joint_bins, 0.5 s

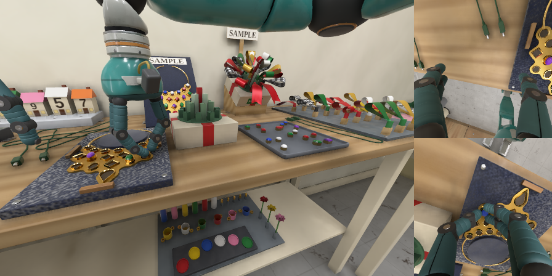R joints 99 32 -69 91 85 -92 -37, 468 16 889, 0 0 -100, -45 89 0, 3, tips 0 -11 146, 12 9 147, -12 10 147. L joints 116 70 -92 112 -84 90 -23, 457 242 950, 0 26 -97, 2 -97 -25, 126, tips 0 75 146, 12 -74 147, -12 -74 147. Torso joints 436. Base. Head -16 23. Camera 193 -26 1010, 89 -26 -38, -28 -96 0

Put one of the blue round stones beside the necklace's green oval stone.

127 128 127 127 127 129 128 0 128 128 128 128 129 128 128 128 128 128 128 128 128 128 128 128 255 128 128 128 128 128 128 128 128 128 128 128 128 128 128 128
